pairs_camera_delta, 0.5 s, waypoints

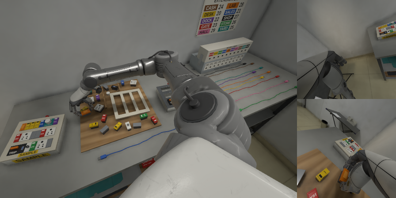R -345 67 695, 0 69 73, -87 36 -34, 41, tips 14 22 134, 26 79 136, 7 79 135, -11 46 60. L -622 454 21, 0 70 72, 79 44 -42, 104, tips 9 10 133, 25 -112 135, 6 -113 135, -11 -113 131. Base. Head -52 46. Camera 642, 0 -70 -72

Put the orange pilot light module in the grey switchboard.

R: position x=+81 y=-40 z=+18 rotation rx=-0.2 ry=+14.6 rz=+15.5 grip=-15 thumb thumb_x=+1 thumb_y=+11 thumb_z=-2 index index_x=-1 index_y=-5 index_z=-1 middle middle_x=+0 middle_y=-5 middle_z=-1 ring ring_x=-1 ring_y=+1 ring_z=+0 | L: position x=+0 y=-1 z=+0 | base forward=+0 left=+0 turn_left=+0.0 | head pan=+0.1 tilt=+0.0
